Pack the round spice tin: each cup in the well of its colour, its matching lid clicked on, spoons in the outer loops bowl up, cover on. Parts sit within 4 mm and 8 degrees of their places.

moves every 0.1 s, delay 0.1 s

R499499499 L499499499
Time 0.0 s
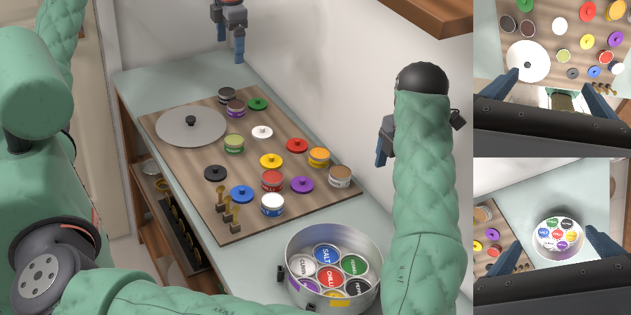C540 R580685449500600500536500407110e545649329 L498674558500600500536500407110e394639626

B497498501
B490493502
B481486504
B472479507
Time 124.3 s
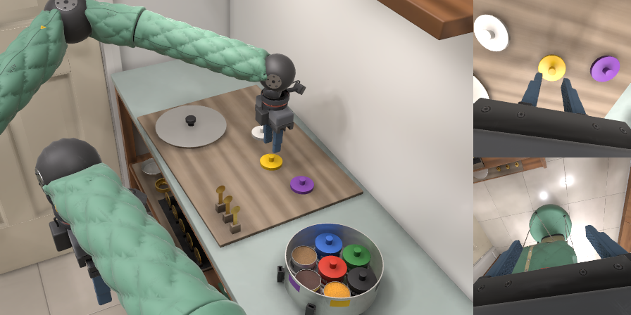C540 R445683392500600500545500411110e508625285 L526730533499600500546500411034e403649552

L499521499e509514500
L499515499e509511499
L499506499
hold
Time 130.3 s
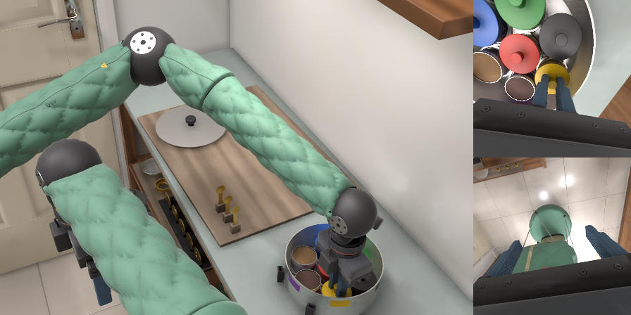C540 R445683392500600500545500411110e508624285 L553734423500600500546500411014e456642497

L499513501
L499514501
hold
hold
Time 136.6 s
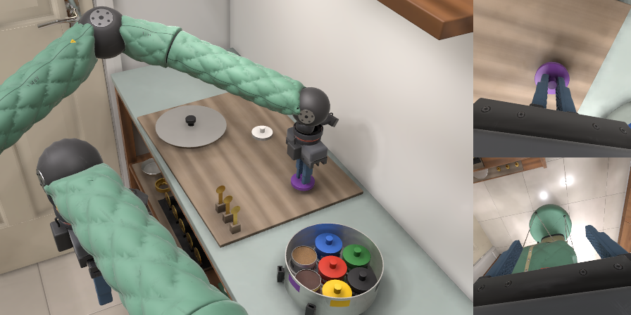C540 R445683392500600500545500411110e508624285 L544736511500600500546500411014e424651540

L497454479e505482488
L496462465
L497477454
L496489448e517493482
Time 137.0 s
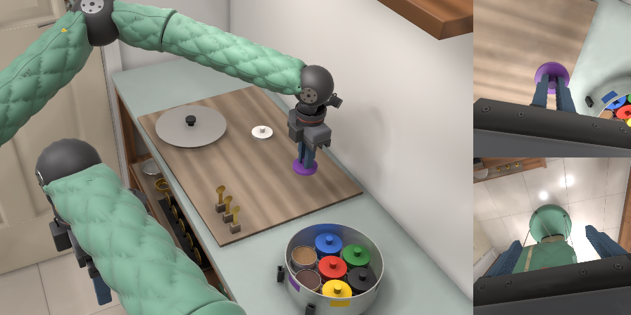C540 R445683392500600500545500411110e508625285 L544718502501600500546500411014e423641536

L495497448e518494481
L495497445e520496480
L495498446e521498480
L495499445e522498478
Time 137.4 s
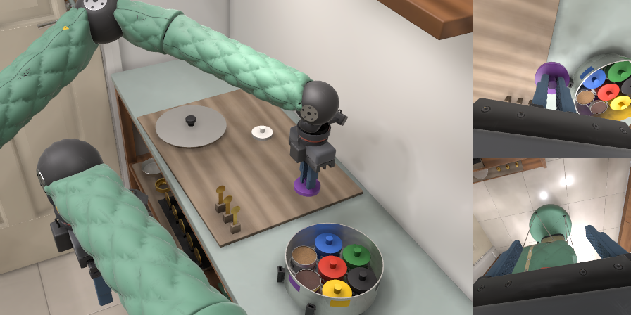C540 R445683392500600500545500411110e508625285 L542715479500600500546500411014e428636529

L495499446e522498477
L495499448e522499476
L495498445e522499474
L495499446e523500473
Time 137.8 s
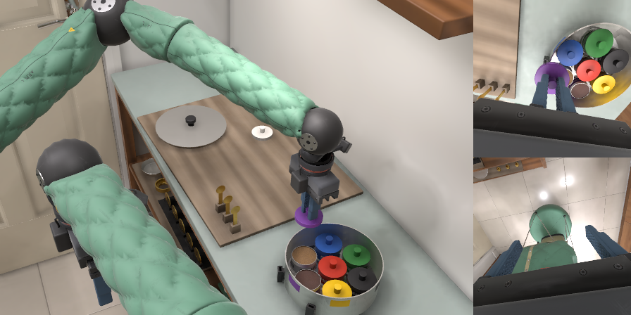C540 R445683392500600500545500411110e508624285 L541715455500600500546500411014e435632520

L495502450e522502474
L496506458e520505477
L497512474e517510485
L498514490e512512494
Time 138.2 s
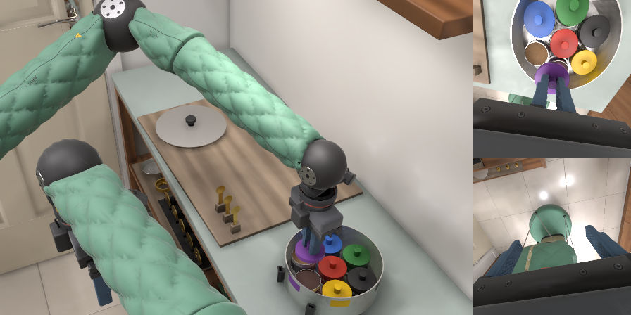C540 R445683392500600500545500411110e508625285 L539717433500600500546500411014e442631509

L498510498e508510497
hold
hold
hold
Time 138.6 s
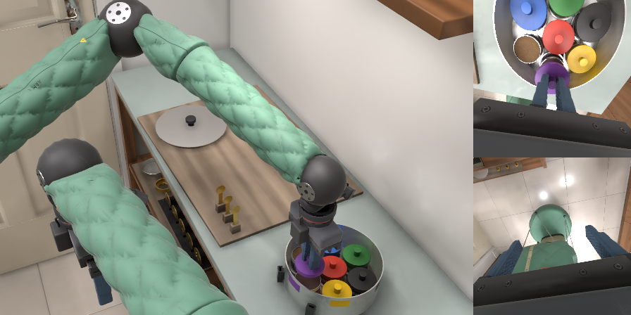C540 R445683392500600500545500411110e508624285 L539722431500600500546500411014e444632508

L499509500
L499520500500501500500
L499522500
L499517500500500500500
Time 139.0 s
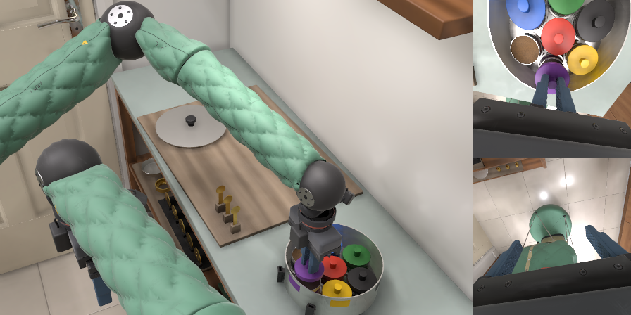C540 R445683392500600500545500411110e508625285 L539726430500600500545500411014e445634508

L499512500
L498509500e507508496
L498508500
L499509500
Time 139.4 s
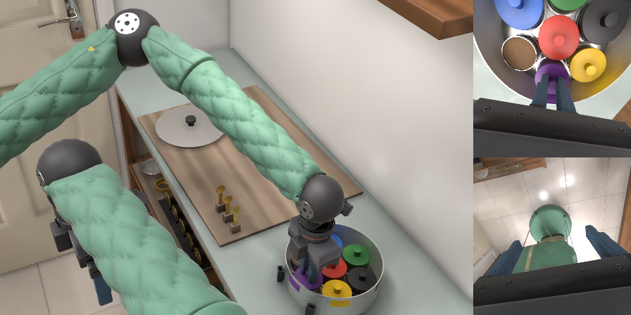C540 R445683392500600500545500411110e508624285 L539733430500600500545500411014e447637508

L499510501
L499514501
L499514500
hold
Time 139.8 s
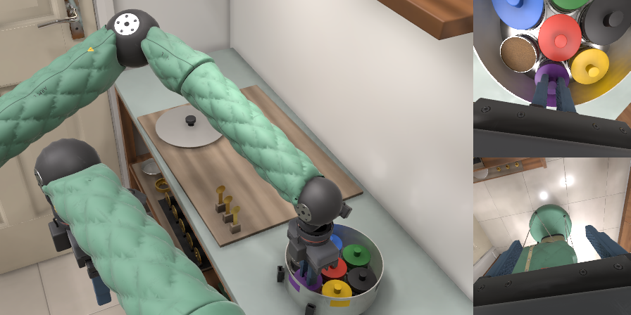C540 R445683392500600500545500411110e508625285 L539734430501600500545500411014e448638508

hold
hold
L499507500
L499501500500500500514
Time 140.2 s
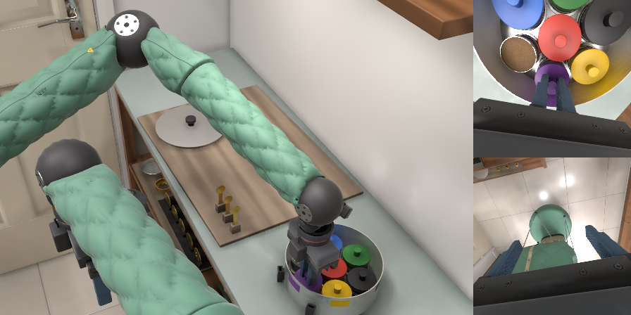C540 R445683392500600500545500411110e509625285 L539734430500600500545500411014e448639507

L499500500
hold
hold
L498498500
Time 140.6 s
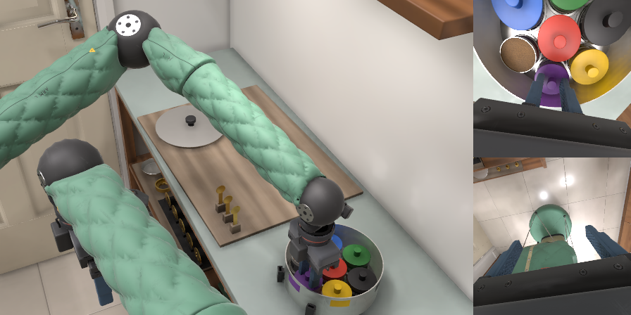C540 R445683392500600500545500411110e508625285 L540734430500600501545501411028e448639508

L498488500e501498498
L499476502e498493498
L498465510e492490504
L495464522e487492512
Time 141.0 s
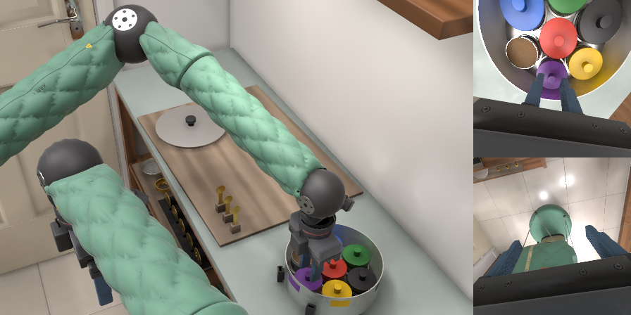C540 R445683392500600500545500411110e508624285 L540728431500600500545500411028e446635507

L493475537e484498521
L492489550500500500506e481506528
L492498554e481509529
L492499554e481509527
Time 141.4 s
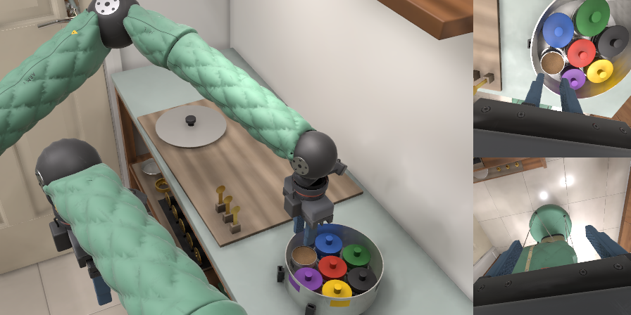C540 R445683392500600500545500411110e508624285 L537719448500600500545500411033e437632517

L492498554e481510526
L491498555e480511526
L491498554e481511524
L491499556e481512523
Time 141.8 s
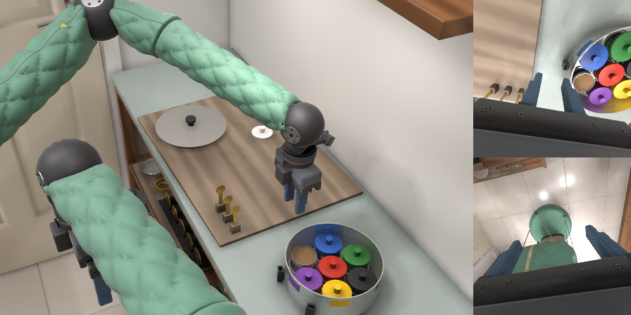C540 R445683392500600500545500411110e508625285 L534719472500600500545500411034e426634529

L492500555e482512521
L492499555500500500500e483513520
L492498553e484512518
L491499554e484511516
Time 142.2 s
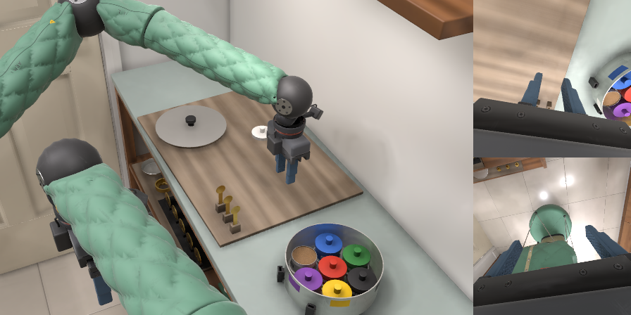C540 R445683392500600500545500411110e508625285 L530719496500600500545500411034e415638540

L491498555e485512515
L492498553e487513514
L492498554e488513513
L492499552e490512511
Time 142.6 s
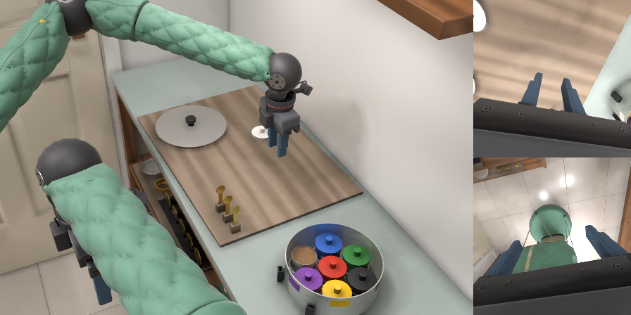C540 R445683392500600500545500411110e508625285 L527719520500600500545500411034e406641547

L492499555e491513510
L492499553e493514509
L491499554e494513508
L492499552e497512506
